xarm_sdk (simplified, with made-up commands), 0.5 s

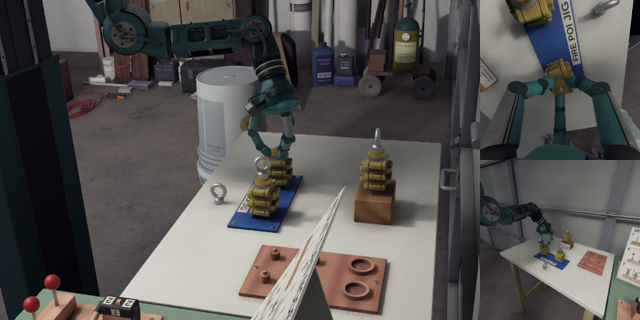R 492 144 91, 0 1 -100, -83 56 0, 23, tips 0 -19 152, 17 10 152, -18 11 152. Base. Camera 1071 -977 647, -47 78 -42, 87 49 -5
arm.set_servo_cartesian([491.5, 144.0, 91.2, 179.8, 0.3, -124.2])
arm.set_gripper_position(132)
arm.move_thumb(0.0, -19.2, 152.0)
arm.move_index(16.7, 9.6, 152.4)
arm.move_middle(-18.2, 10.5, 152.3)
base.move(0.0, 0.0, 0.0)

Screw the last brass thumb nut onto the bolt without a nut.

arm.set_servo_cartesian([492.8, 144.4, 90.6, 179.9, 0.4, -187.4])
arm.set_gripper_position(48)
arm.move_thumb(0.0, -8.9, 147.3)
arm.move_index(2.6, 1.2, 144.9)
arm.move_middle(-4.4, 2.6, 145.5)
